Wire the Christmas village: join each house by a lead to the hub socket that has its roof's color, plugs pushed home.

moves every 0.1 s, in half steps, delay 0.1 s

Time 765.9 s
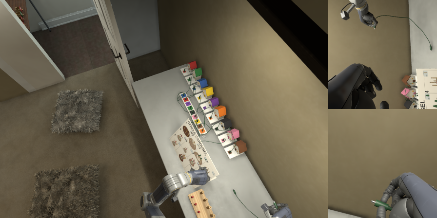C564 R638793255515590541594474523001t518535606i519556608m506545563r490544556l478542551e607804166 L539779296520577561405500532012t517472607i517434608m506457575r490460566l479461559e473805260

R524382476497492456500e541460511
R526382476499492458500t501507496i502493496e543456507
R528382476501490462500t501505498i501495498e544454505
R530382474503490466500e544452503
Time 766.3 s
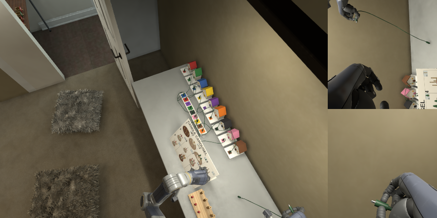C564 R644766251539582542580447529001t519535606i519556608m506545563r490544556l478542551e615795167 L539779296520577561405500532012t517472607i517434608m506457575r490460566l479461559e473805260

R530382474504490468500e544448501
R530382474504490470500i501494497e542444499
R530382474506490469500i501495497e540444493
R530382474506490469500e539444487
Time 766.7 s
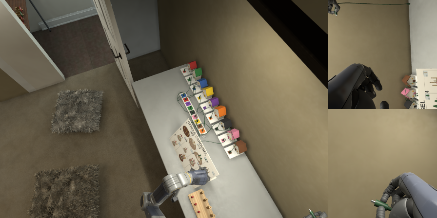C564 R652739246554570547562429533001t519534606i519556608m506545563r490544556l478542551e624784166 L540779296520577561405500532012t517472607i517434608m506457575r490460566l479461559e473805260

R530386474508488469500e537446483
R530390474508488469500
R526406478508490475500i501494497
R519432483507492481500i501495497
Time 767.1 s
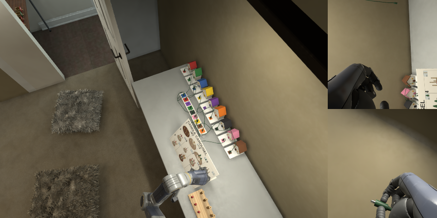C564 R658715241564555555543416534001t519534607i519556608m506545563r490544556l478542551e631774162 L540779296520577561405500532012t517472607i517434608m506457575r490460566l479461559e473805261

R511462487503494488500t500506497i501494497
R502486494t500507496i501493496
Rt500505497i500495497
R498502498t500505498
